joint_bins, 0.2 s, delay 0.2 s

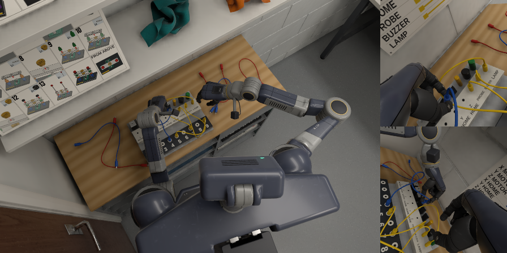R joints 59 80 -92 110 89 -41 -13, 458 -80 261, 12 21 -97, 49 84 24, 12, tips 15 28 124, 15 66 125, 6 44 75, -10 40 66, -22 39 59. L joints -16 20 9 96 12 -80 -2, 521 74 139, -5 -22 -97, -97 24 0, 2, tips 16 -36 124, 15 -60 126, 7 -45 63, -10 -43 56, -22 -42 52. Torso joints 639. Base. Camera -8 133 1444, 31 -10 -95, -30 -96 1

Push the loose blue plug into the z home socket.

128 128 128 128 128 128 128 31 128 128 128 128 128 128 128 128 128 128 128 128 128 128 128 120 122 130 129 120 141 162 0 128 128 128 128 128 128 128 128 128 128 128 128 128 128 128 128 128 128 128
